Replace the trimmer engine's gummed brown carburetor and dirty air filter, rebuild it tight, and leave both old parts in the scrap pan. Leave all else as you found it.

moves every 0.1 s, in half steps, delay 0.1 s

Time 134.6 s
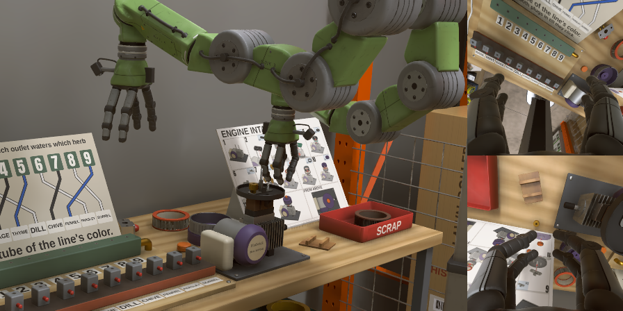C513 R535615733499600501447500415025t518480647i518520647m482520646r482480646e583569672 L450577655500600500531500595126t518574647i518426647m482426647r482574647e507531604

R440422442498472499500
R441438428498472499500
R443452416498472499500
R449468405498472499500e490474469
R458488398497472501500e501484462
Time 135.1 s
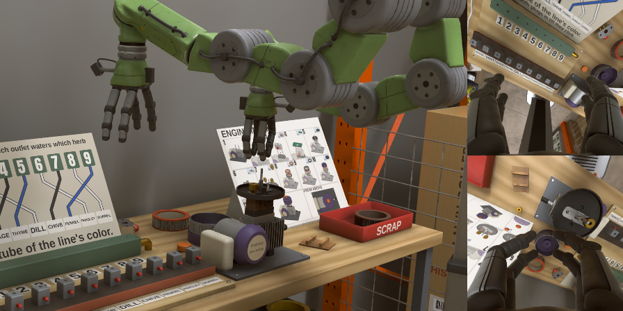C513 R519598714500600500472501404025t518479647i518520647m482520646r482480646e577558667 L450577655500600500531500595126t518574647i518426647m482426647r482574647e507531604

R469500396499474502500
R482512413500480500500
R492516438500488500500
R499514466498494499500
R499506485
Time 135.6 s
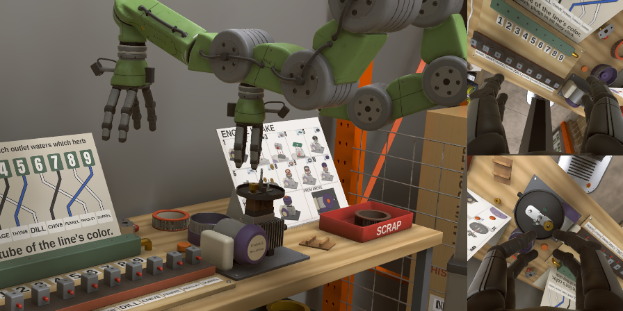C513 R514600695500600501486501401025t518479647i518521647m482520646r482480646e579559660 L450577654500600500531500595126t518574647i518426647m482426647r482574647e507531604

hold
hold
R503498497
R503498497
hold
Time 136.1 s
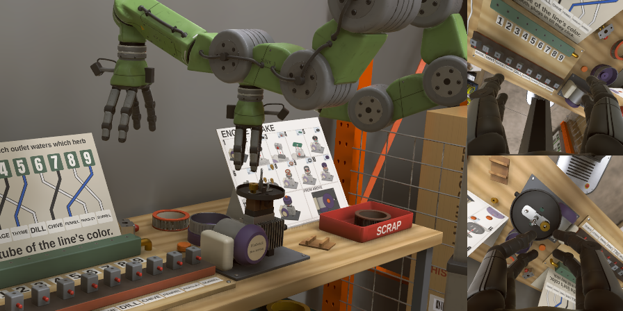C513 R514601694500600500487500401025t518479647i518521647m482520646r482480646e580560660 L450577655500600500531500595126t518574647i518426647m482426647r482574647e507531604

hold
hold
R501526498
R501550498
R503556499
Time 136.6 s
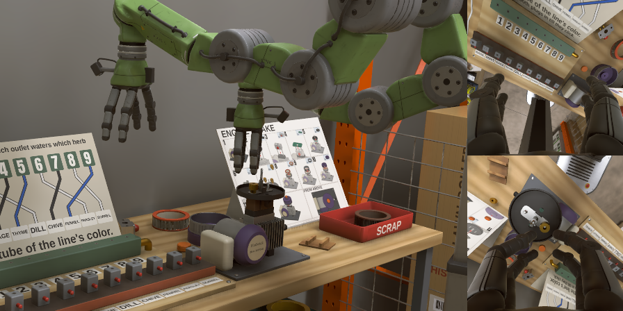C513 R514605694501600500487500401025t518479647i518521647m482520646r482480646e580561660 L450577654500600500531500595126t518574647i518426647m482426647r482574647e507531604

R502544501
R503526499
hold
R503502497
Rt500502500i500496499m500498500r500502500
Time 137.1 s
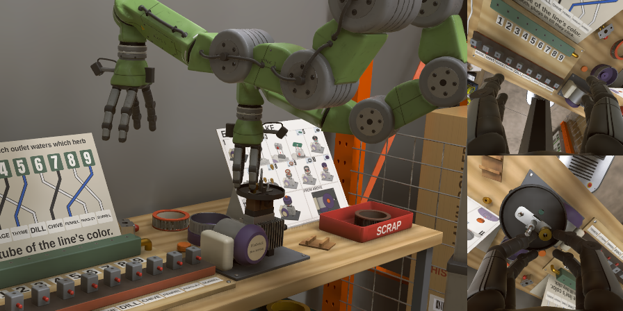C513 R514612695500600500487500401025t518479646i518521647m482520646r482480646e581566659 L450577654500600500531500595126t518574647i518426647m482426647r482574647e507531604

Rt500504500i500494499m500496500r500504500
hold
Rt500504500i500501500m500496500r500504500
Rt500504500i500501500m500496500r500504500
hold
Rt500500501i500498500m500499500r500499500
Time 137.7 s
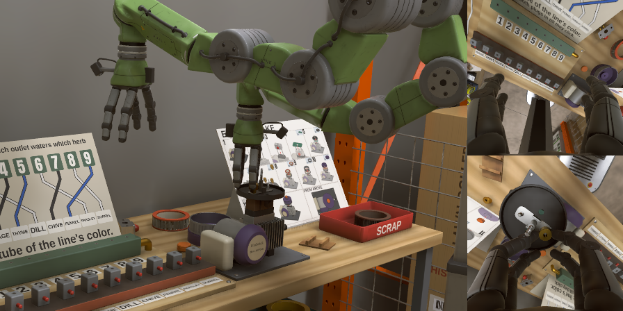C513 R514612695500600501487501401020t518483646i518519647m482515646r482485646e581566659 L450577654500600500531500595126t518574647i518426647m482426647r482574647e507531604

R501502496499500502500t500507497i500487496m500490496r500510496
Rt500514493i500476490m500479490r500521490
Rt500520489i500470484m500473485r500527485
Rt500520490i500472485m500480489r500520489
Rt500521491i500471486m500480489
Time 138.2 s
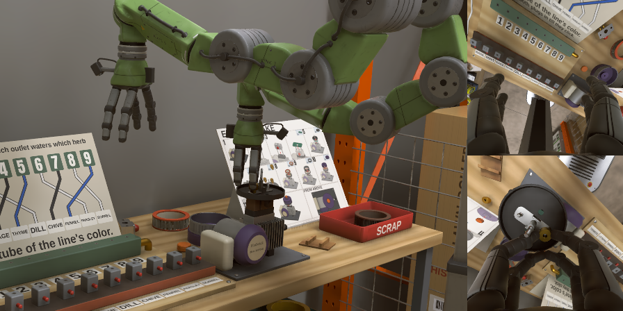C513 R514612695500600500487500401014t519485645i518515646m482505642r482495642e581566659 L450577654500600500531500595126t518574647i518426647m482426647r482574647e507531604

hold
hold
R501498490500450500500
R504498482500400500500
R507500479500376500500
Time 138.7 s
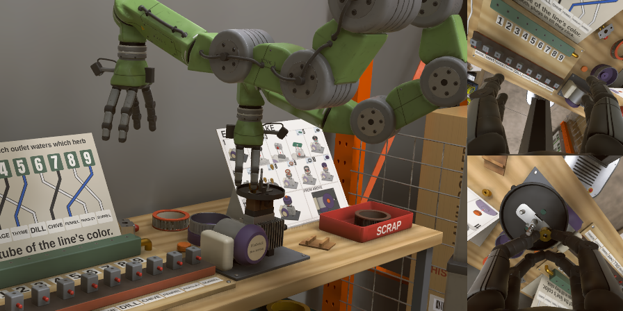C513 R514612694500600500509500400014t519486646i518516646m482505643r482494642e581566659 L450577655500600500531500595126t518574647i518426647m482426647r482574647e507531604

R511500481500374500500
R515500482500374500500
R518500485500374500500t500515493i500477490m500485492r500515492
R520500490500376500500t500506498i500492498m500495498r500505498
R521500495500382500500t500499500i500501500m500501500r500499500
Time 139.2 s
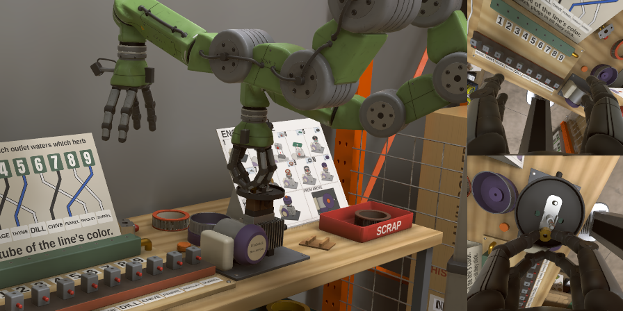C513 R517612690500600500593500464014t519486646i518516646m482505643r482494642e585562656 L450577654500600500531500595126t518574647i518426647m482426647r482574647e507531604

R514500497500424500500t500499500i500501500m500501500r500499500
R504500499500478500500t500499500i500502500m500501500r500499500
R496500501500544500500t500499500i500502500m500502500r500498500e490502505
R487500502500594500500t500498500i500503500
R483500505500620500500t500499499
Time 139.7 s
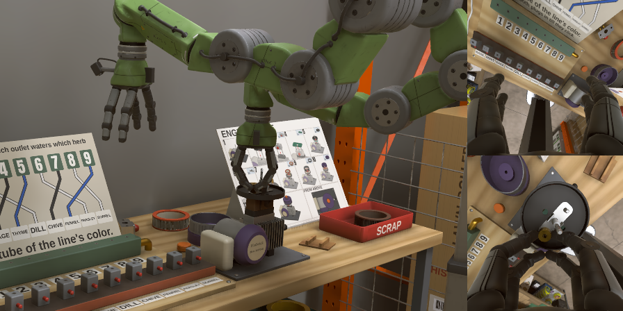C513 R518613690500600500597500476021t519482647i518519646m482508643r482491643e586560656 L450577654500600500531500595126t518574647i518426647m482426647r482574647e507531604

R484498509500626500500i500501500
R487498512500628500500i500499500m500507502r500494502
R491498514500626500500t500501500i500498500m500504503r500496503
R495498515500626500500t500503501i500495500r500498503
R499498515500618500500
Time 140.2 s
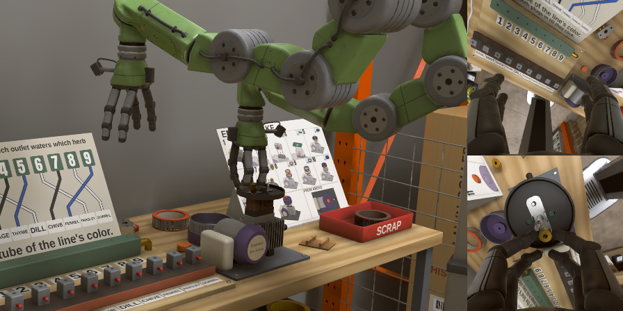C513 R514613693500600500521500402020t519483646i518518646m482513646r482486646e582565659 L450577654500600500531500595126t518574647i518426647m482426647r482574647e507531604

R501498509502576501500t500499501i500495500
R501498503502522501500t500506497i500489496m500491496r500509496
R505498491500456500500t501515493i500479490m500480490r500520490
R506498483500404500500t500519492i500475488m500477488r500523488e506480494
R509498480500378500500t500519491i500473486m500480489r500520489
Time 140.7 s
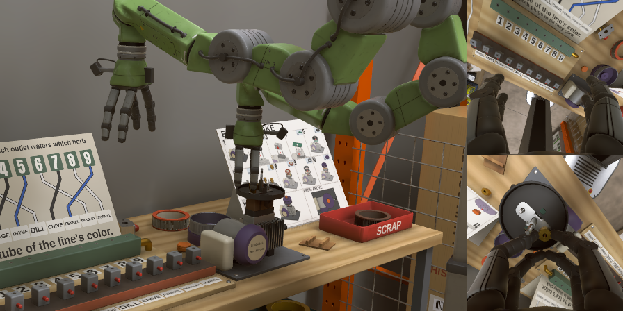C513 R514613693500600500508500400015t518485646i518515646m482505643r482494643e581566659 L450577654500600500531500595126t518574647i518426647m482426647r482574647e507531604

R513498481500372500500t500519491i500472485m500479488r500520488
R516498485500372500500
R519498488500372500500
R520498492500372500500
R520498497500380500500
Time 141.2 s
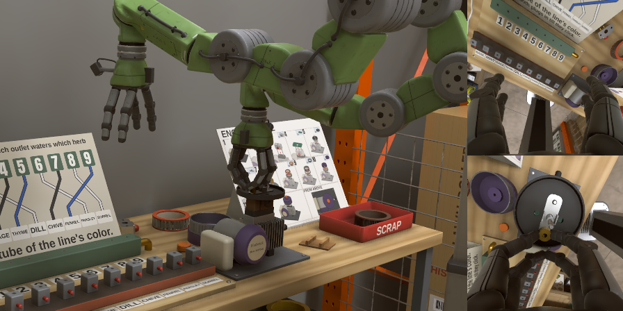C513 R517613689500600500596500473014t518485646i518515646m482505643r482495643e586561656 L450577654500600500531500595126t518574647i518426647m482426647r482574647e507531604

R515498499500422500500
R506498500502466501500
hold
hold
R502498501500500500500t500514494i500479490m500484492r500515492
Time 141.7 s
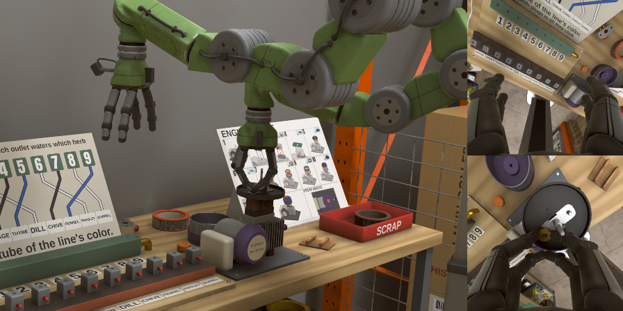C513 R519612689500600500600500508016t518484646i518516646m482506643r482493643e588559655 L450577654500600500531500595126t518574647i518426647m482426647r482574647e507531604

Rt500505498i500492497m500494497r500506497
Rt500499500i500501500m500501500r500499500
Rt500499500i500501500m500501500r500499500
Rt500498500i500501500m500501500r500499500
Rt500498500i500502500m500502500r500498500
hold
Ri500502500
R501498498500508500500t500501500i500502500
R494498500500550500500i500502500
R487498502500594500500i500502500
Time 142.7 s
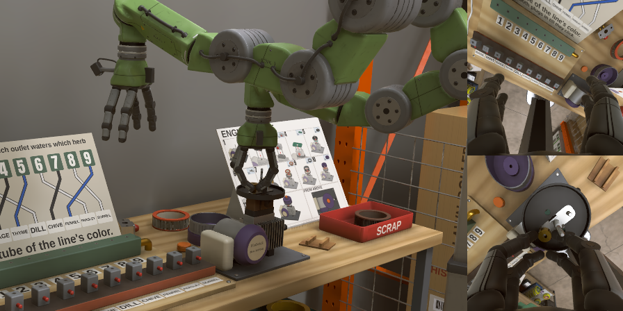C513 R519612689500600500600500506020t518482646i518518646m482509643r482491644e588559655 L450577654500600500531500595126t518574647i518426647m482426647r482574647e507531604

R483500505500620500500
R485500507500626500500i500500501
R488498510500626500500i500499500m500501500r500499500
R491498514502624501500t500501501i500499501m500504503r500496503e483510511
R495498515502626501500t500504500i500496500r500497503
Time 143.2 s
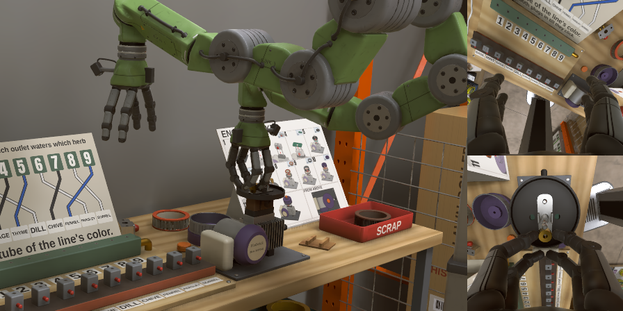C513 R515612692500600500551500414021t518482646i518519646m482509644r482490644e582564658 L450577655500600500531500595126t518574647i518426647m482426647r482574647e507531604

R499498515500618500500t500504500i500496500
R501498509500576500500t500501500i500495500
R502498501500522500500t500503499i500497499m500497499r500503499
R503500491500456500500t501508497i500489496m500490496r500510496
R506500483500404500500t501513494i500482492m500483492r500517492
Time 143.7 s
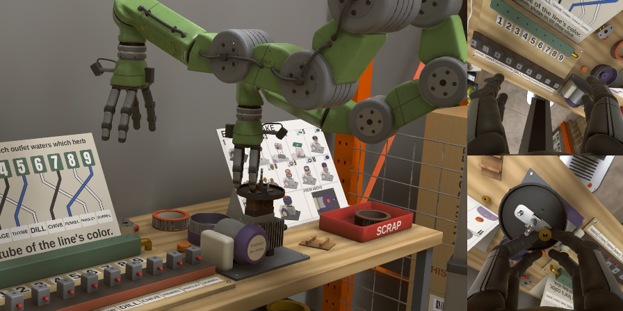C513 R514612694500600500492500400017t518484647i518517647m482511646r482489646e581565659 L450577655500600500531500595126t518574647i518426647m482426647r482574647e507531604

R507498479500378500500t500514494i500480491m500484492r500516492
R511498481500374500500m500487494r500513494
R514498484500374500500
R519498488500374500500t500510496i500485494m500490496r500510496
R520498490500374500500t500504499i500495499m500497499r500503499
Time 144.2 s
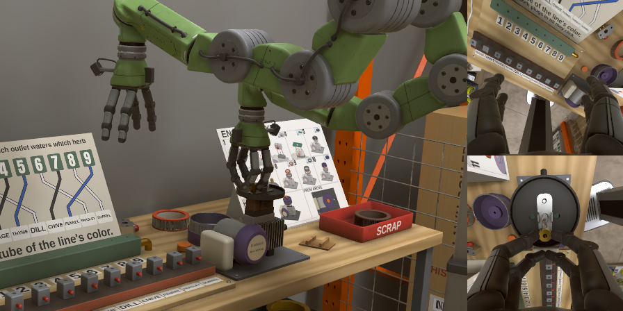C513 R516613690500600500583500444014t518486646i518516646m482506644r482494644e585562656 L450577654500600500531500595126t518574647i518426647m482426647r482574647e507531604

R521498495500382500500t500499500i500501500m500501500r500499500
R513498498500424500500t500499500i500501500
R504500499500478500500t500499499i500502499m500502499r500498499
R494500500500544500500t500498500i500502500m500502500r500498500
R487498502500594500500t500497500i500504500m500503500r500497500
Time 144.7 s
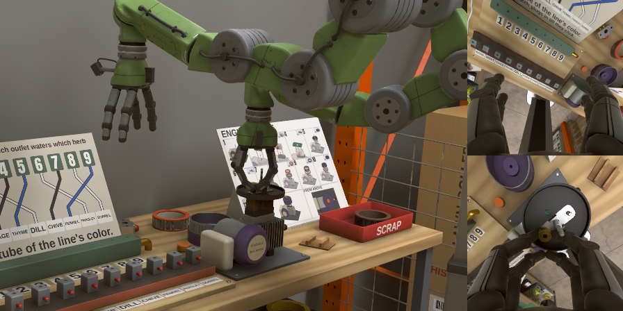C513 R519612689500600500600500506018t518483647i518517646m482507644r482492644e588559655 L450577654500600500531500595126t518574647i518426647m482426647r482574647e507531604

R484498503500620500500e480512510
R485498507500626500500t500499500i500502500m500506501r500494501e480512510 Le497498501
R490500511500626500500i500499500m500507502r500493502
R491498514500626500500t500503500m500502502r500498502
R495498515502626501500t500505500i500496500m500499502
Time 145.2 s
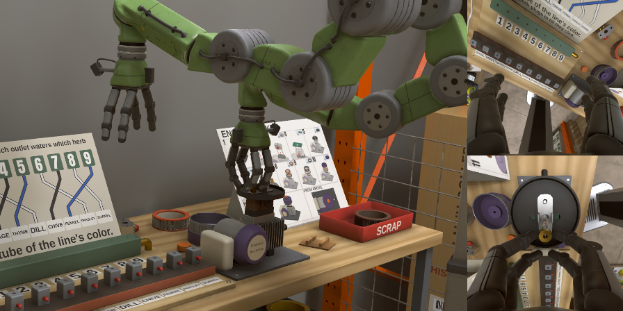C513 R515613691500600500561500421024t518480647i518520646m482513645r482487645e583563657 L450577654500600500531500595126t518574647i518426647m482426647r482574647e507531604

R498498516502618501500i500496500
R501498509500576500500t501500500i500496500
R502498501500522500500t500501500i500499500
R503500491500456500500t501507497i500493497m500492496r500507497
R506500483500406500500t501512495i500486494m500485493r500515494
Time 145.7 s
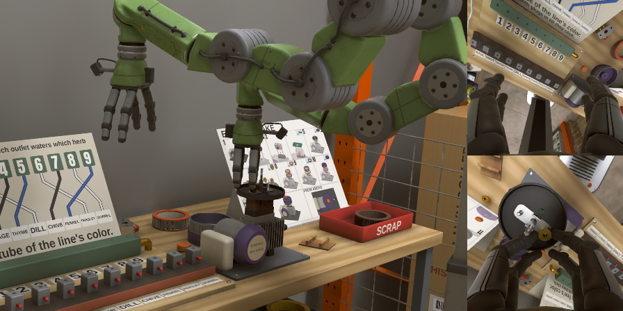C513 R514612694500600500489500401018t518483647i518517647m482513647r482487646e581566659 L450577655500600500531500595126t518574647i518426647m482426647r482574647e507531604

R509498480500380500500t500514494i500481492m500482491r500518492
R511498481500374500500m500487494r500513494
R514498484500372500500
R517498487500372500500t500510496i500486495m500491496r500509496
R520498490500374500500t500503499i500495499m500497499r500503499e518474492
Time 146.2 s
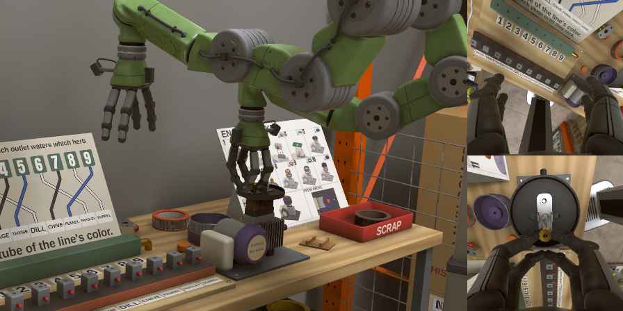C513 R516612690500600500583500444014t518486646i518516646m482505643r482494644e585562656 L450577654500600500531500595126t518574647i518426647m482426647r482574647e507531604

R521498495500382500500t500499500i500501500m500501500r500499500 Le497504503
R513498498500424500500t500499500i500501500m500501500r500499500
R504500499500478500500t500499500i500502500m500502500r500498500
R494500500500544500500t500498500i500502500m500502500r500498500
R487500500500594500500i500503500m500502500r500498500
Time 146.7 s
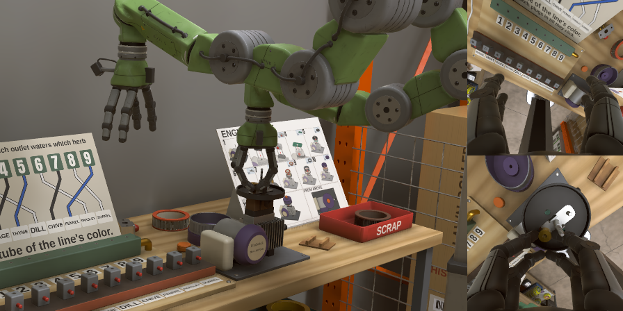C513 R519612689500600500600500506019t518483647i518517646m482507644r482492644e588559655 L450577654500600500531500595126t518574647i518426647m482426647r482574647e507532604

R484498503500620500500m500502500
R485498507500626500500m500506501r500495501
R487498512500628500500i500500501m500508502r500493502
R491498514500626500500t500503500i500498500m500502502r500498502
R496498516502626501500t500505500i500496500
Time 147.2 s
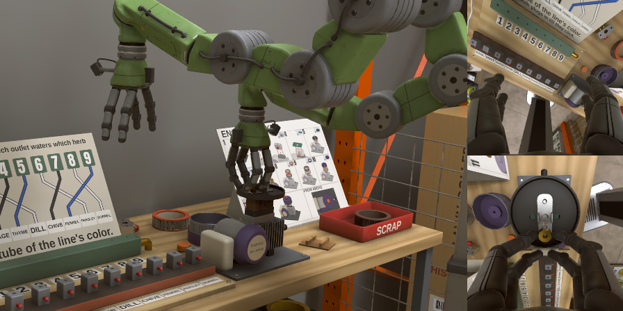C513 R515613692500600500551500414023t518481647i518520647m482514645r482486645e582564658 L450577654500600500531500595126t518574647i518426647m482426647r482574647e507532604

R499498515502616501500t500505500i500495500m500498501
R501498509500576500500t501500500i500495500
R502498501500522500500t500503499i500496499m500497499r500504499
R503500491500456500500t501509496i500489495m500489495r500511495
R506500483500406500500t500515494i500483492m500483492r500517492
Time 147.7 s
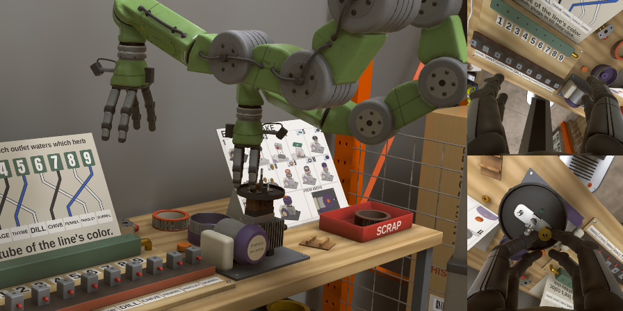C513 R514612694500600500489500401017t518484647i518517647m482512646r482488646e581566659 L450577655500600500531500595126t518574647i518426647m482426647r482574647e507532604

R509498480500380500500t500514494i500482492m500485493r500515493
R511498481500374500500t500514494i500482492e514476490
R514498484500372500500
R519498488500372500500t500511496i500486495m500491496r500509496
R522498491500374500500t500503499i500495499m500497499r500503499
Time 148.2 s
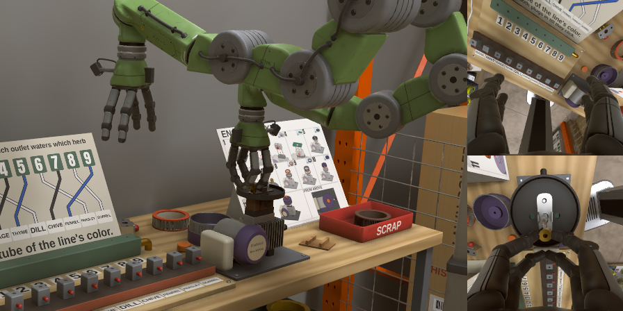C513 R515613690500600500576500435014t518486646i518516646m482506643r482495643e584562657 L450577654500600500531500595126t518574647i518426647m482426647r482574647e507532604

R521498495500382500500t500499500i500501500m500501500r500499500
R513498498500424500500t500499500m500501500r500499500
R506498500500476500500t500499500i500502500m500502500r500498500
R496500501500544500500t500498500i500502500m500502500r500498500
R487500502500596500500t500497500i500503500m500503500r500497500
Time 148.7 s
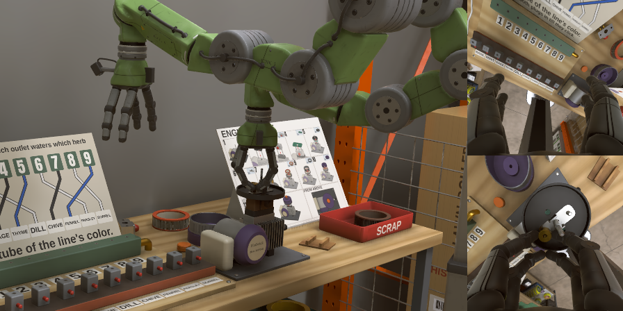C513 R519612689500600500600500503019t518483647i518517646m482508644r482492644e587559655 L450577654500600500531500595126t518574647i518426647m482426647r482574647e507532604

R484500503500620500500t500498499i500504500
R485498507500626500500t500500499m500505500r500495500
R488498510500626500500i500500501m500507502r500493502
R491498514500626500500t500502501i500498501m500502503r500498503
R495498515500626500500t500504500i500496500
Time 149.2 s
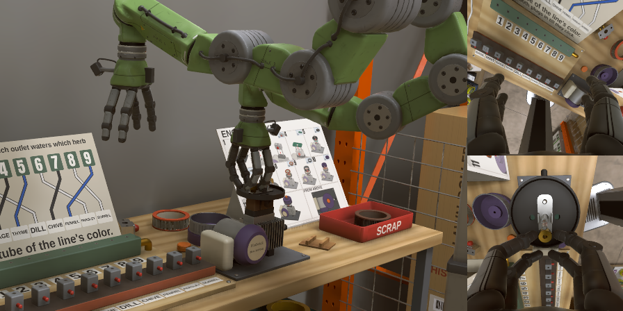C513 R515612692500600500552500414024t518481646i518521647m482514645r482486645e583564658 L450577654500600500531500595126t518574647i518426647m482426647r482574647e507532604

R496498516500618500500t500504500i500494500
R500498511500576500500t500501500i500494500m500498500
R502498501500522500500t500501499i500498499m500498499r500502499
R505500491503456499500t500506497i500492496m500491496r500509496e503486497
R506500483502406501500t501511495i500485493m500485493r500516493
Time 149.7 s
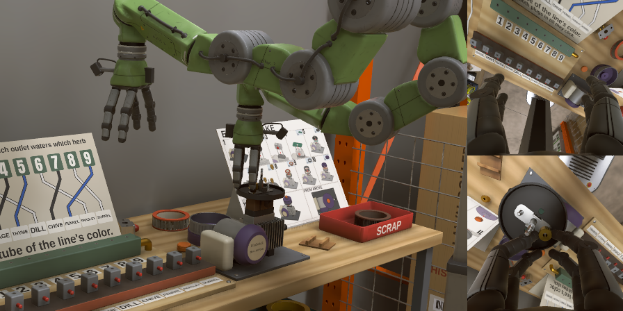C513 R514612694500600499489499401018t518483647i518517647m482513647r482487647e581567659 L450577655500600500531500595126t518574647i518426647m482426647r482574647e507532604

R507498479500378500500t500513495i500481492m500483492r500517492
R511496481500372500500i500481492
R514498484500372500500t500513495
R517498487500374500500t500510497i500486495m500491496r500509496
R520498492500374500500t500503499i500495499m500497499r500503499
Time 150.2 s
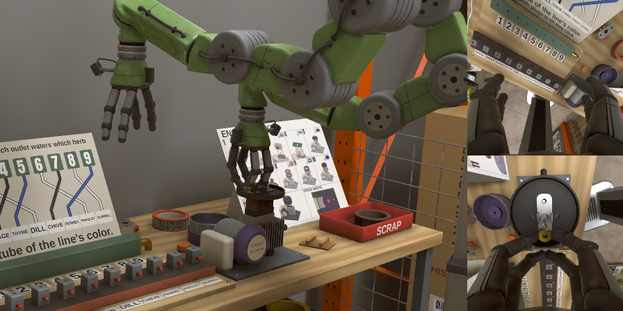C513 R516613690500600500583500444014t518485646i518515646m482506644r482495644e585561656 L450577654500600500531500595126t518574647i518426647m482426647r482574647e507532604

R521498495500382500500t500499500i500501500m500501500r500499500
R513498498500424500500i500501500m500501500r500499500
R506498500500470500500t500498500i500502500m500502500r500498500
Ri500502500m500502500r500498500
R501500498500500500500t500498500i500502500
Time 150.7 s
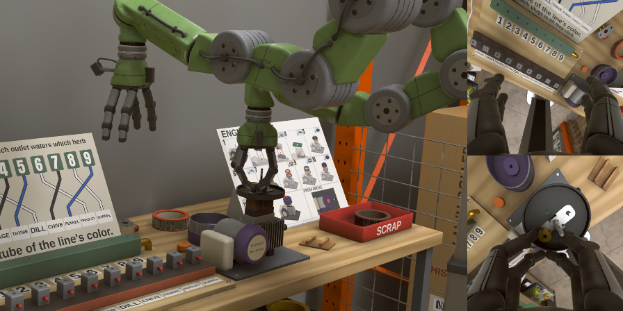C513 R519612690500600500600500508019t518482646i518517646m482508644r482492644e588559655 L450577654500600500531500595126t518574647i518426647m482426647r482574647e507532604

Ri500503500
Rt500501500
R501498498500508500500i500502500
R496498499500550500500t500502499i500502500
R487498500500596500500i500502500
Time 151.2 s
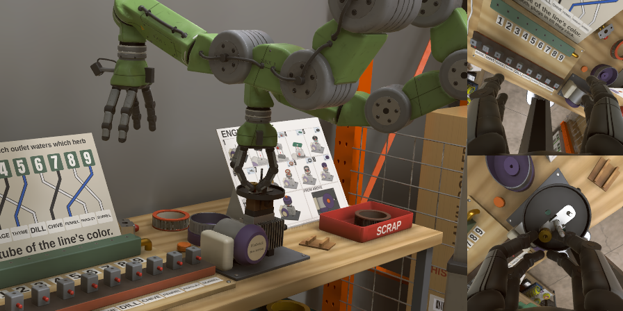C513 R519612690500600500600500506021t518482646i518519646m482509644r482491644e588559655 L450577654500600500531500595126t518574647i518426647m482426647r482574647e507532604

R483500505500620500500
R485498507500624500500i500499500
R490498511500626500500i500498500
R491498514500626500500t500500501i500499501m500503503r500496503e481510510
R494498517500626500500t500502501i500497501r500496502
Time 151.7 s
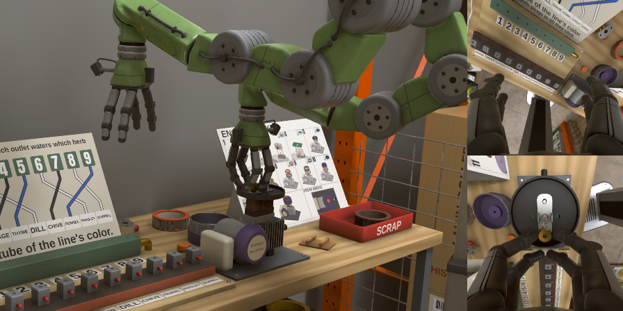C513 R515612691500600500561500421021t518483646i518519646m482509644r482491644e583564657 L450577654500600500531500595126t518574647i518426647m482426647r482574647e507532604

R499498515500618500500t500503501i500496501r500497502
R501498509502576501500t500504500i500495500m500501500
R502500501502522501500t500501499i500498499m500498499r500501499
R503500491500456500500t501506497i500491496m500490496r500509496
R506500483500406500500t501511495i500484493m500483493r500516493
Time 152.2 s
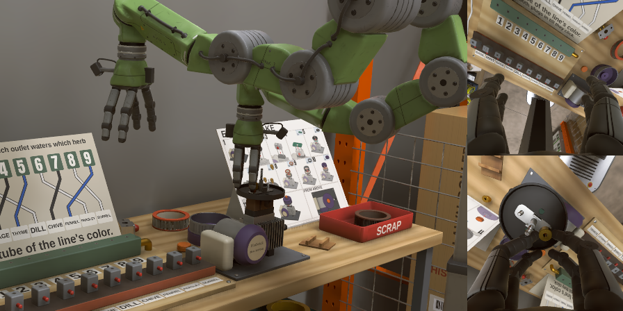C513 R514612695500600500489500401017t518484647i518517647m482512647r482488647e581566659 L450577655500600500531500595126t518574647i518426647m482426647r482574647e507532604

R507498479500380500500t500514494i500480491m500482491r500518492
R511498481500374500500t500513495i500481492m500486493r500514494
R514498484500372500500
R517498487500374500500t500510496i500486494m500490495r500510495
R520498492500374500500t500503499i500495499m500496499r500503499
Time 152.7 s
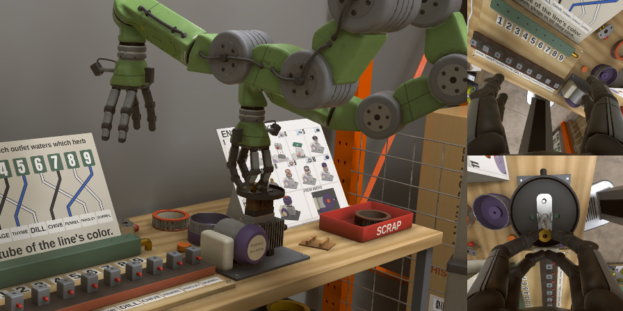C513 R516612690500600500583500444014t518485646i518515646m482505644r482494644e585562656 L450577654500600500531500595126t518574647i518426647m482426647r482574647e507532604

R521498495500382500500t500499500i500501500m500501500r500499500
R514498497500424500500t500498500i500501500m500501500r500499500
R504498499500478500500t500498500i500502500m500502500r500498500
R494498500500544500500t500498500i500502500m500502500r500498500e490500505
R487498502500594500500t500498500i500503500m500502500r500497500
